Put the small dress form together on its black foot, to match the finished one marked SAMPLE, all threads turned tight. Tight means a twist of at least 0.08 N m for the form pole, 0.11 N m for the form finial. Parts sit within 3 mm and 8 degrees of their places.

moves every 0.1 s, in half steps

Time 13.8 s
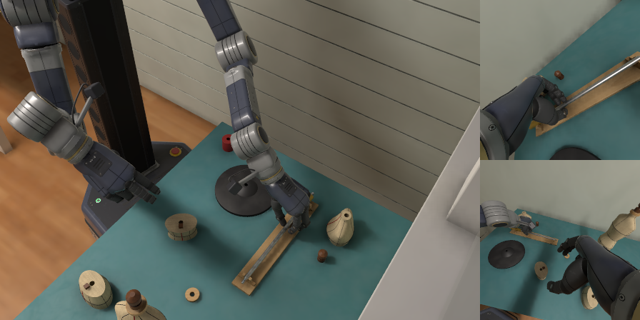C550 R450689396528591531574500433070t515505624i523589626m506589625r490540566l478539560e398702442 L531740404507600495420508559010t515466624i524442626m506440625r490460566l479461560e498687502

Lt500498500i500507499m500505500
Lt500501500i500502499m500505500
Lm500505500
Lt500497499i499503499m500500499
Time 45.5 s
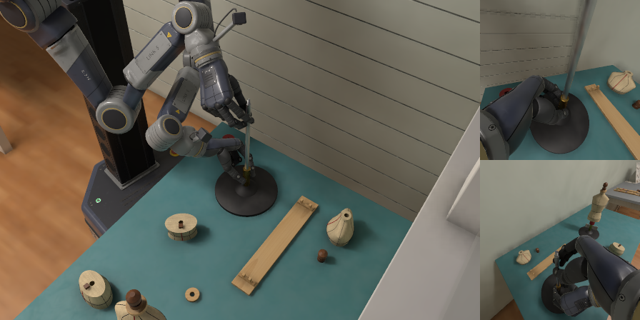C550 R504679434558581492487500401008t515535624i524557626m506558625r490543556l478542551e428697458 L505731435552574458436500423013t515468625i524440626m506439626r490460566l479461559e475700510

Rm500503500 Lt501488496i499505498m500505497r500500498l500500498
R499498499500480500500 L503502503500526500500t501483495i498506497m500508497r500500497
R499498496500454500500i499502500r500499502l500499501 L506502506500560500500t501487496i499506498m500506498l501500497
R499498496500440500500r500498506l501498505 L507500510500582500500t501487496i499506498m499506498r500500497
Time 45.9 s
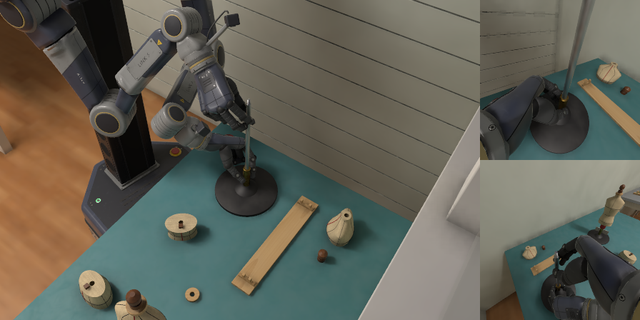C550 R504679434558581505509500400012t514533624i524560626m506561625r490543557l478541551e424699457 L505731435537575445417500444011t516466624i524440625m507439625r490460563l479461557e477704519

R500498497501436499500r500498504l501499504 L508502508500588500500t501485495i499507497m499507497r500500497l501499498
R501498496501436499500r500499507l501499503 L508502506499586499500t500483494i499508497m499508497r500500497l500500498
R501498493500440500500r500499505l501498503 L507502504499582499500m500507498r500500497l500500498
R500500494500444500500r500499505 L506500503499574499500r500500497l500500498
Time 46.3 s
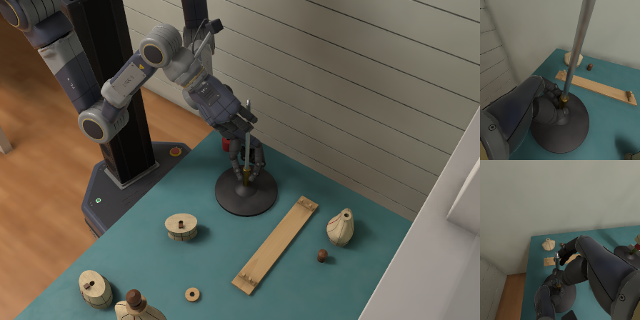C550 R505679434549581531553500415013t514533624i524560626m506561625r490540564l479538557e419700452 L505732435497575434400499504010t517466624i524441625m506440625r490460560l479460554e470710545

R501498496500450497500r500500502l501499502 L506500503499566499500l500499498
R503498497500456497500l500500501 L507500501499560499500
R501498499500458500500l500501501 L506500500499558499500m500508497r500499498l500499498
R501498499500458500500 L506500500499558499500
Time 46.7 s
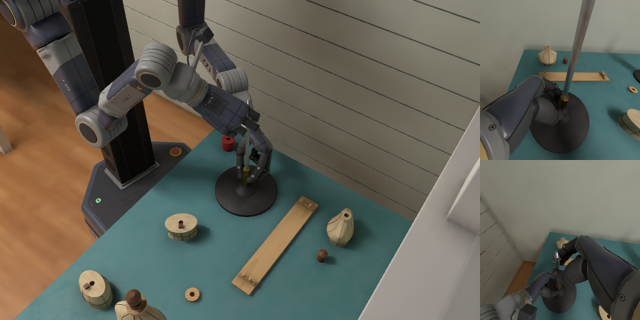C550 R505679434537581546578500438013t514533624i524560626m506561625r490540566l479538558e419698447 L506732435468575442412500547011t517465624i525441625m506440625r491460557l479459552e466709548

R501498499500458500500l500501501 L507500499499558501500
R501498499500452500500 L506500497499564501500t499484494i498508497r499499499l500499499
R504498499500444500500 L506500494500576500500
R506498497500438500500 L504500493500586500500
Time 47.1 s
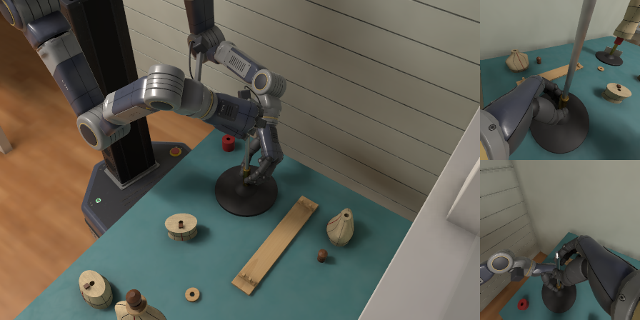C550 R505679434519581555594500467013t514533624i524560626m506561625r490541566l478539559e423693440 L506732435446575461441500580011t516466624i524441625m507440625r490459556l478458551e476709540

R506500500500436500500 L504500493500588500500t499483494m499507497r500498499
R504498501500438500500 L503500492500586500500
R504498501501440499500 L500500492500582500500
R503498503501450499500 L500498494500566500500
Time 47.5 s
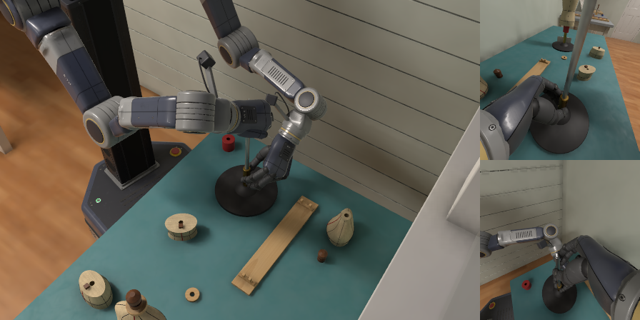C550 R506679433489581558598500518013t514533624i524560626m506561625r490541566l478539559e430682432 L506732434433574505507500600011t516466624i524441625m506440625r490457556l478458550e499699523

R500498503499474499500 L500498497500536500500
hold
R497498503500500500500
hold
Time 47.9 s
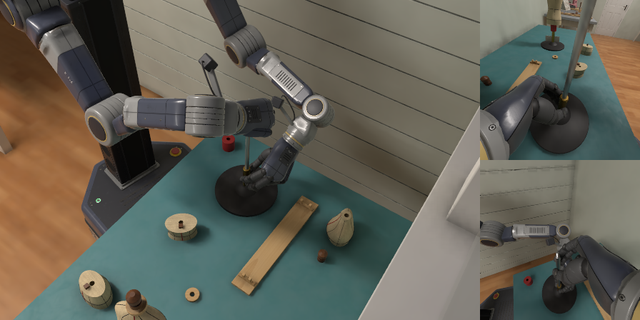C550 R505679434485581557597500525013t515533624i524560626m506561625r490541566l478539559e433678431 L506731434434574511517500599011t516466624i524441625m506440625r490457556l478458550e504694517

hold
R499500501t500505500i500494500m500495500 Lt500490497i499505499m500504499
R499502501 Lt500498500i500501500m500501500
Ri500494500m500495500 Lt500501500i500499500m500499500
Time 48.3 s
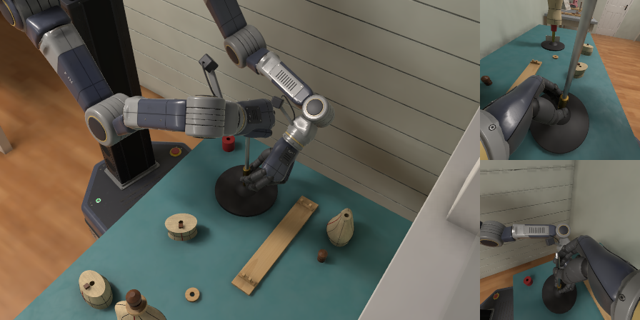C550 R505679433485581557597500525006t515536624i524556626m506557626r490541566l478539559e433678431 L506731434434574511517500599012t516467625i524440626m506439625r490457556l478458550e504694517

Rt501500500i500495500m500499500 Lt500502500i500498500m500497500
Rt501506498i499496498m500497498 Lt500503500i500496500m500496500
R497500503500506500500t501513495i498494497m500494496r500500497l501500498 L497498503500494500500m500497500
R493500501500532500500t501515495m500493497 L497500506499468499500t500503500m500499500
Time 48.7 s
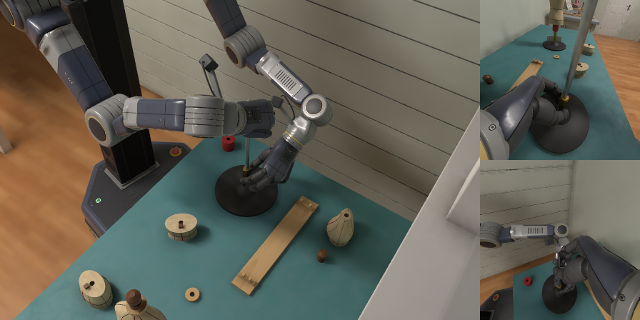C550 R506679434488581558598500521003t515537624i523554625m506556625r490541564l479539558e432679431 L507732434433574508512500599019t516470625i524436626m506435625r490457556l478458550e503694518

R492500500500562500500t501512496i499496498m500495498r500500497l501501497 L497500508499438499500t499502500r500501502l500501501
R490498501500580500500t501513496i499495498r500500497 L496498513500422500500r500502506l501502505
R489500503499586501500t501514495i499494498m500494497l501500498 L494498511500416500500i499499500m500499500r500502505l501503505
R490500504499586501500t502516494i499493497m499492496r500500497l500500498 L496500510500414500500t500501500r500502504l501502506
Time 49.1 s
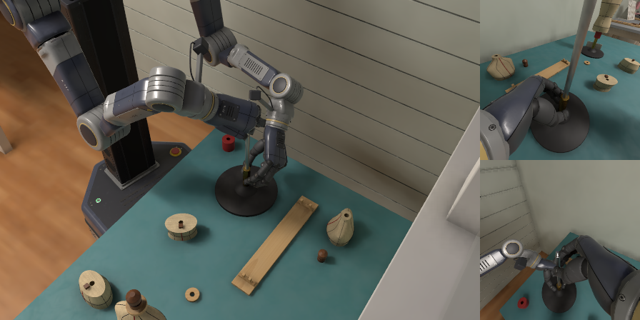C550 R505679434522581554592500462002t514539624i524554625m507557625r490541561l479540555e423693440 L506732435441575470454500589021t515471625i524435626m506435625r490459561l479461555e484707535

R493500504500584500500t502515494l500500498 L493498507500414500500r500502504
R493500504500576500500i498493497r500501497l500500498 L492498506500422500500l500500503
R493500504500566500500r500501497l500501498 L490498504500434500500r500500502
R496500504500560500500 L492500503500440500500r500500502l500500501
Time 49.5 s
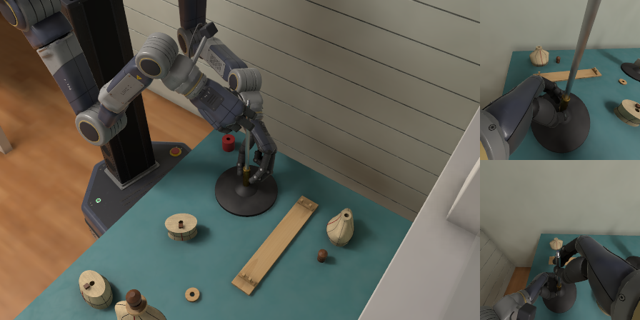C550 R505679434547581534559500419002t514539623i524554625m505557625r490541558l478540553e418700450 L506731436465575443414499551022t515472625i523435626m506434625r490461564l479461559e467710547

R496500504500560500500t502509497i499496498m500494497r500501498l500501498 L490500501500442500500r500499501l500500501
R496500504500558500500e513500516 L489500500500442500500r500499501
R496500504500558500500r500501499l500501499 L492500500501440499500r500499501
R497500506501566501500r500501499 L492500500501434499500
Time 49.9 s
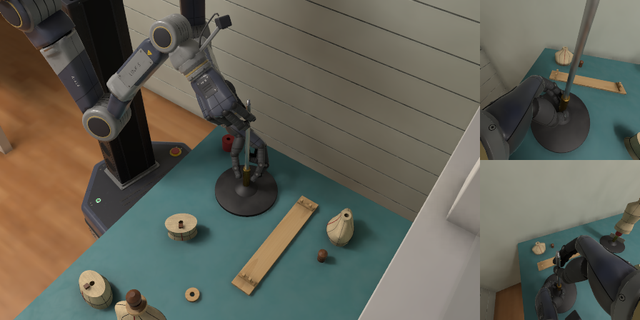C550 R505679434558581511518500402002t515539624i524554625m506557625r490542556l478541551e420700454 L505732436493575434400499509022t515472625i523435626m506434625r490460566l478461559e466710549

R497500506501574501500 L492498497500426500500
R499500504500554500500 L490498496500418500500
R499498501499524499500 L492498494501414499500
R496498499 L490498493501412499500
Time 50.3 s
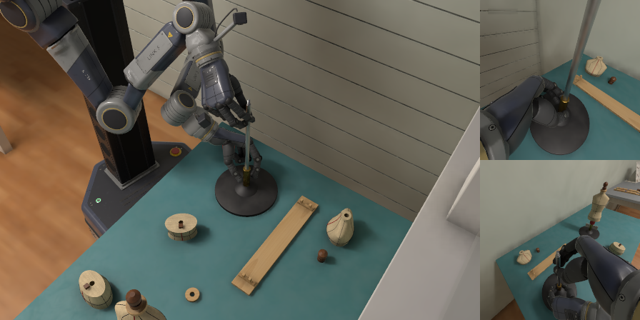C550 R505679435558581492486500401002t515539624i524554625m506557625r490543556l478542551e428697457 L505731435528574439409499458022t515472625i523435626m506434625r490460566l478461559e476708530

R496498499500500500500 L490498493501412499500
Rt502511497i499495499 L490496496503438500500
Rt502513495i498494498m500493497 L494496500503474503500
Rt502515495i498494498m500493497 L497498503501494501500
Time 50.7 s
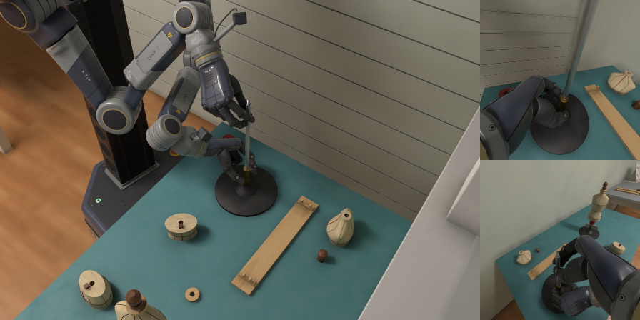C550 R505679435558581492486500401002t515538624i524554625m506556625r490543556l478542551e428697458 L505731435552574457437500423022t515472625i523435626m506434625r490460566l478461559e475701510

Rt502515494
Rt502513495 Lt500498500i500502500m501501500
Rt501506498i499497499m500497499 L500500500t500495500i500506500m501504500
Rt500499500i500501500m500501500 L500502500t500495500
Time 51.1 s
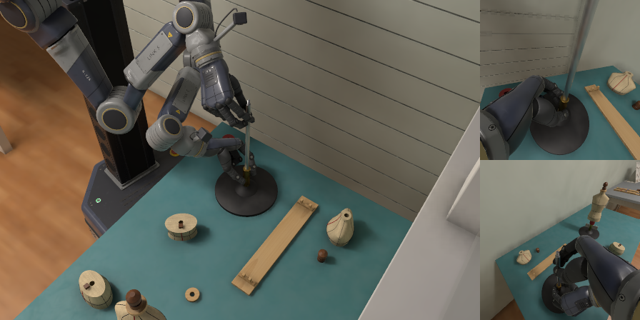C550 R505679435558581492486500401003t515538624i523554625m506556625r490543556l478542551e428697458 L505731435552574457437500423017t515469625i523438626m507437625r490460566l478461559e475700510

Rt500498500i500502500m500502500 L499502501t500495500i500506500m500505500
R497500500t500497500i500503500m500503500 Lt500500499i500506500m500505501
Ri500503500m500503500 Li500501499m500505500
R499500501500498500500m500501500 Lt500494499i500503499m499501499
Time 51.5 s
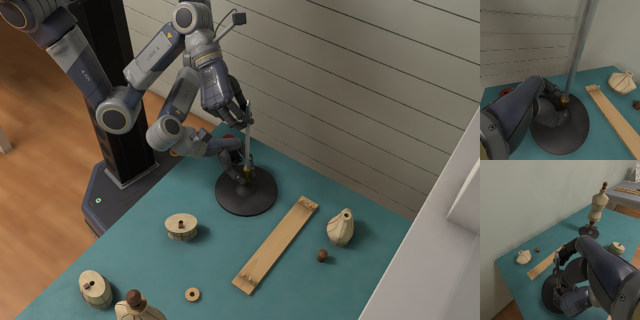C550 R505679434558581492486500401010t515534624i523558625m506560625r490543556l478542551e428697457 L505731435552574458437500423014t515470624i524441626m507441626r490460566l478461559e475701510

R500498500500480500500i500501500 L501500501500526500500t501486497i499505498m499503498r500500498l501499498e499520541
R499498496500454500500i500502500m500501500r500499502l500499502 L506502506500562500500t501480494i498508497m499506496r500500497
R497498494500440500500t500499500i500502500r500499504l500499503 L508502508500582500500i498509497l501500497
R499498496499436499500i500502500 L510502507500586500500m500507497r500500497l500500498
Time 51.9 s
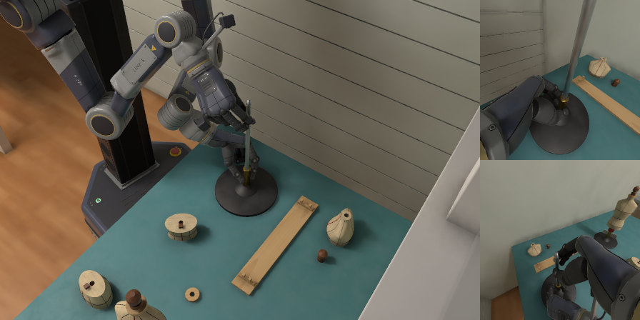C550 R504679434557581512521500402012t515534624i524560625m506560625r490542559l478541553e422700455 L505732435527575439409500459011t516467624i524442625m506441624r490460563l479461557e475707527

R501498496500436500500r500500503l500500503 L508500506500586500500m500506498r500500497l500500498
R503498494500438500500r500500503l500500503 L508500503500582500500r500500497l500500498
R503498494501444499500r500501503l501498504 L508500503499576499500r500500497l501499498
R501498496501452499500r500500502 L507500501499566499500
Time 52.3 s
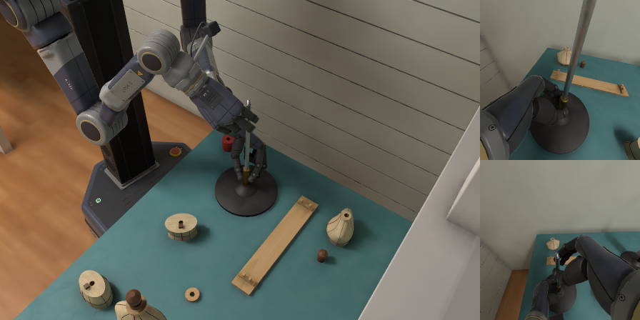C550 R505679434546581536561500420012t515534624i523560625m506561625r490542562l478540557e418700451 L506732435488575435401499517011t516467624i524442626m506440625r490460560l479460554e467710547

R500498497499456499500r500500502l501499503 L507500501499560499500t500483494r500499497l500499498
R501498499499458499500 L508500500499558499500
R503498497501458499500r500500502 L507500499499556499500
R503498497500456500500r500499501 L507500499499558499500r499499498l500499498
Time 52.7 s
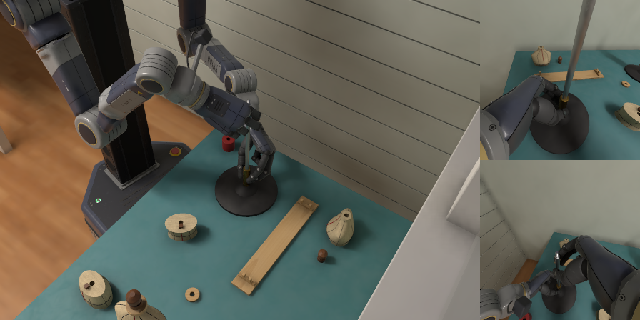C550 R505679433533581549583500444012t515534624i523560625m506561625r490542565l479539559e419697445 L506732435462575445417500556011t516467624i524442626m506441625r491459557l479459552e467710547

R504498499500452500500 L507500496500566500500
R504500499500444500500r500499501 L507500493500576500500
R504500499500438500500 L506500492499584501500
R506498500500436500500 L504500490499588501500
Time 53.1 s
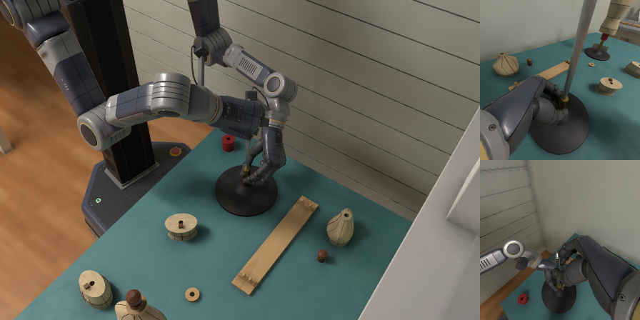C550 R505679434509581558599500485012t515534624i523560625m506561625r490541566l479539559e424691438 L506732434438574475462500592011t516467624i524442625m506441624r490458556l478458551e481708536

R506498500500438500500 L504500490500586500500
R504498501500442500500 L501500490500580500500
R501498501500450500500 L500498492500568500500t498482494m500505498r500499500
R500498500500472500500 L500498497499538499500
